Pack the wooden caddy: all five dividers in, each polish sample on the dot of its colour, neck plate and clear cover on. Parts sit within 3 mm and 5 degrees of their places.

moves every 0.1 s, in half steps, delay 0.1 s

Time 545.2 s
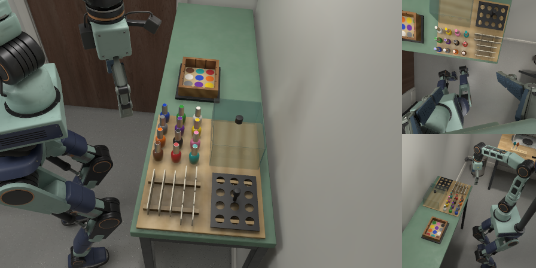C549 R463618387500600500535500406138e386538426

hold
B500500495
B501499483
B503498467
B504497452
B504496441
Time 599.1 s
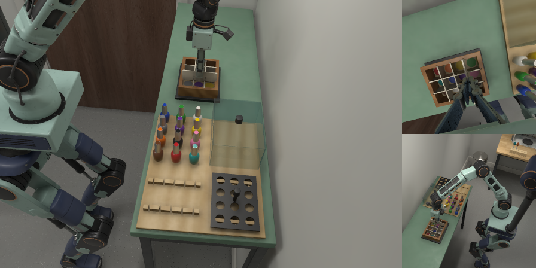C549 R511672475500600499495499400001e452559426

R500528500
R500526500
R500522500
R500514500
R500508500
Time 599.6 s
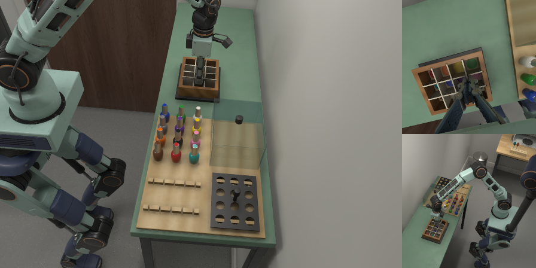C549 R511679475499600499495499400001e455561427

hold
R500502500
hold
hold
R500500500500500500510
hold
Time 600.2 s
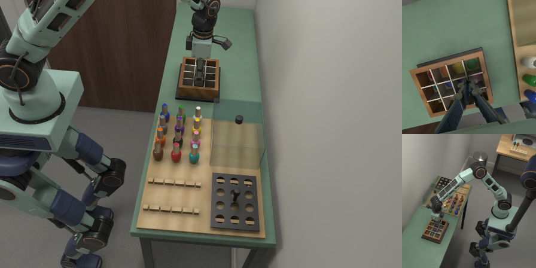C549 R511680475500600499495499400001e456562427

hold
hold
R500490500500500500511
R500472500
R500448496
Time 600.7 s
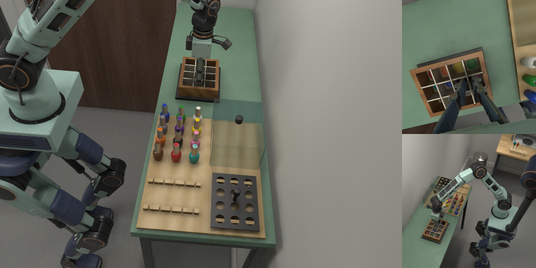C549 R511679475500600499495499400022e455561427

R499430486
R499432460
R496454425
R497474400
R496484393
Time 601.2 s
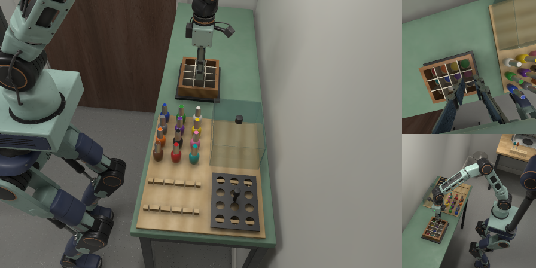C549 R510664466500600499495499400027e447554421

R496490393
R495494395500500500500
R496500409e479492462
R497508431e490498471
R499514460
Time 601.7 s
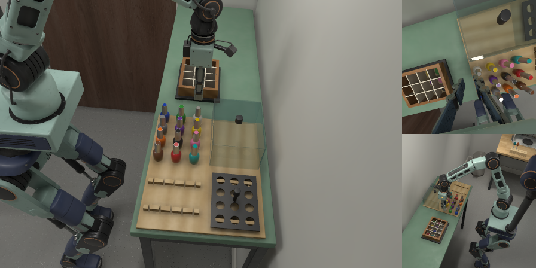C549 R509662438500600500495500400027e438549410

R499514486
R499508497500498500500
R500504500
hold
hold
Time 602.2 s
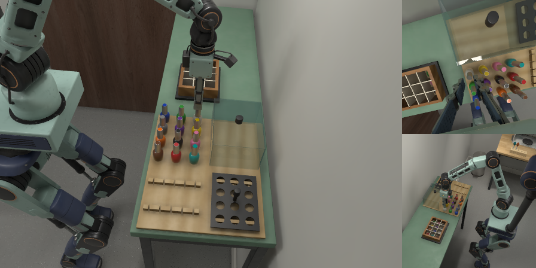C549 R509664433500600500496500400027e438549408

hold
R501512498
R503524495
R502532497
R501532498
R500524500
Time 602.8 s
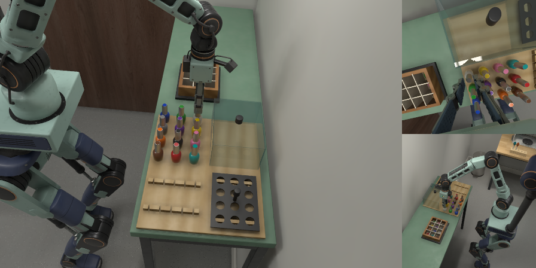C549 R509669432500600500495500400027e440551408

R500514500
hold
hold
R500500500500500500473
hold
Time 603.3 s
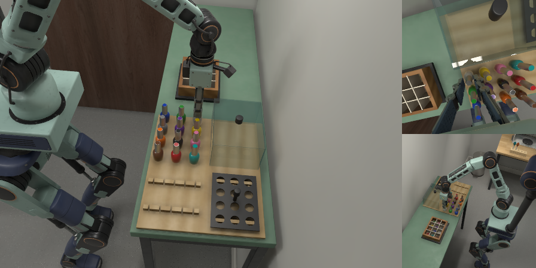C549 R509672432500600500496500400027e442552408

hold
hold
hold
hold
hold
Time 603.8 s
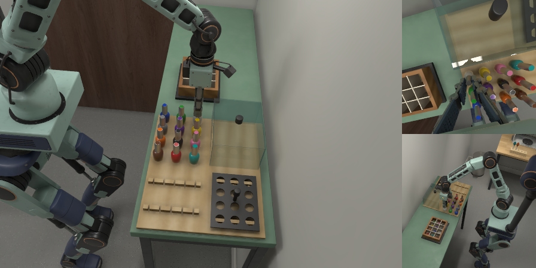C549 R509672432500600500496500400016e442552408

hold
R502482501
R500462507
R496450530
R493448559
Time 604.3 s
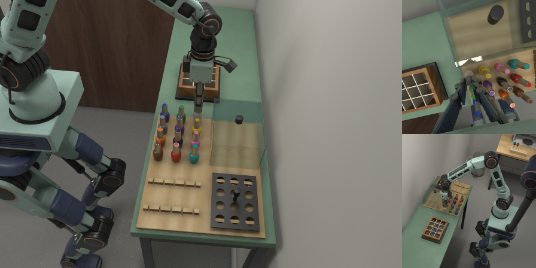C549 R509667433500600500495500400016e440551408

R489456584499502502500
R487464599
R485474603
R485478603
R488486602
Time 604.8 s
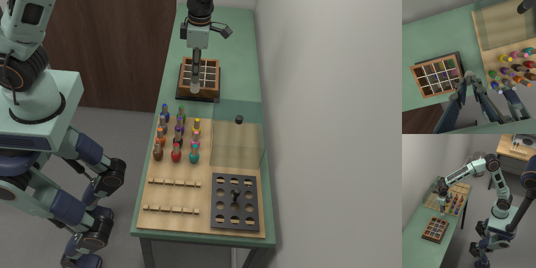C549 R506657458500600499495499400016e438549417

R488490607
R488494602e523516535
R486498597e524518533
R489506577
R492512553
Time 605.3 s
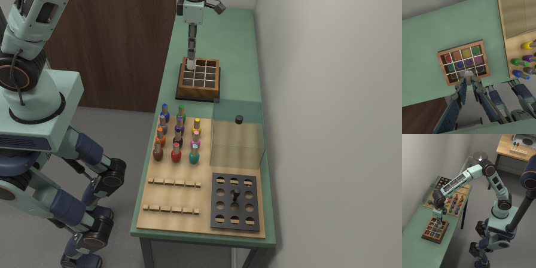C549 R502655485499600499495499400016e444552427

R497514524
R500512507
hold
hold
hold
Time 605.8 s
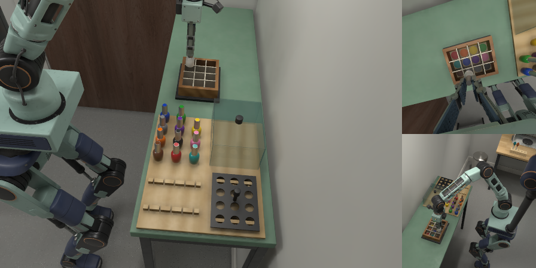C549 R502658490500600500495500400016e446555431

R499506502500502500500
R499514502
R499526502
R500534500
R500540500
R500542500
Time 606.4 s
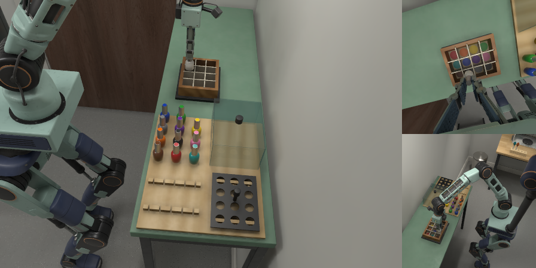C549 R501663490500600500494500400016e448556432

R500536500
R500528500
R500516500
R500510500500500500511
hold
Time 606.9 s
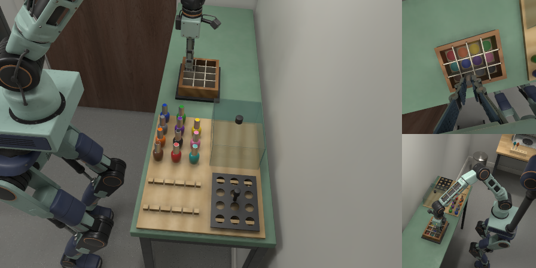C549 R502672490500600500494500400016e451559433

hold
hold
hold
hold
R500482500
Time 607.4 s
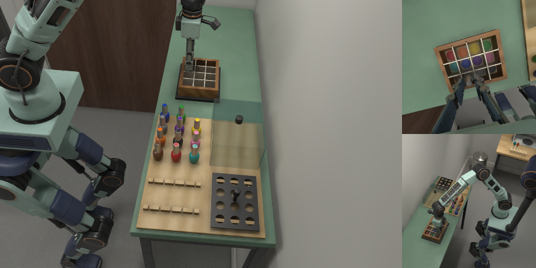C549 R502672490500600500494500400027e451559433

R498462499
R499442495
R499434483
R495448450
R492472416500500500500
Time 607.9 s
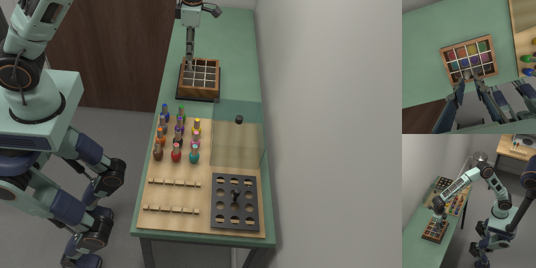C549 R501659487500600500494500400027e446555431

R492490400e461472449
R491498399
R489500401499498502500
R489500401
R491500402
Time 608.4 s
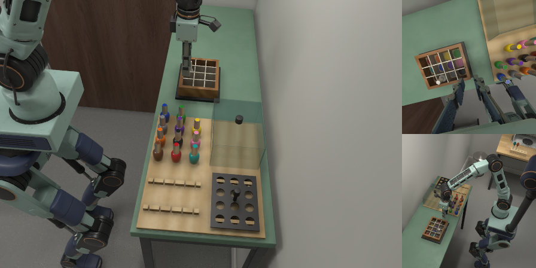C549 R499657461500600500495500400027e435547419

R491504402
R491510406
R491516413
R493524438
R496528463498500499500
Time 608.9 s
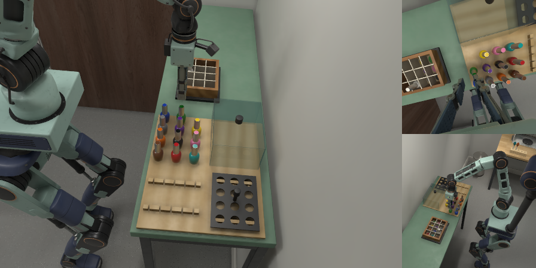C549 R496660436500600501495500400027e426543413

R499524486
R499514497
R500506500
hold
hold
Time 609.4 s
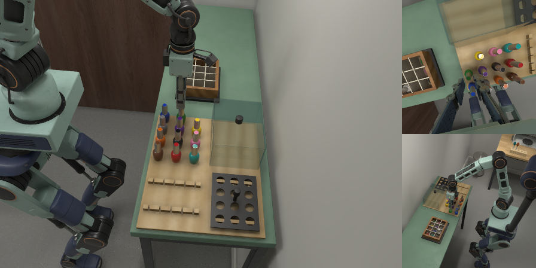C549 R496664433500600500495500400027e427544411

R500512500
R500526500500498500500
R499532502
R499530502
R500522500
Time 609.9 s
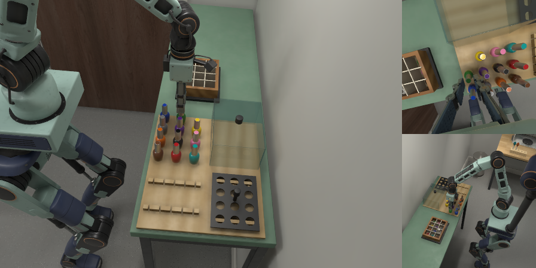C549 R496670433500600500496500400027e430545411

R500514500
hold
hold
R500500500500500500473
hold
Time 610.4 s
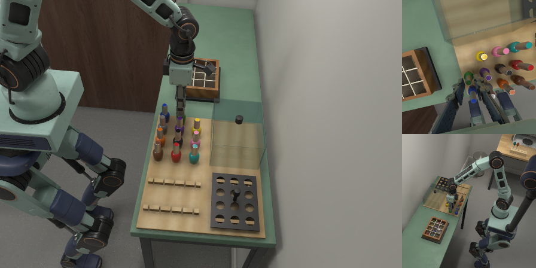C549 R496672433500600500496500400027e432546411

hold
hold
hold
hold
hold
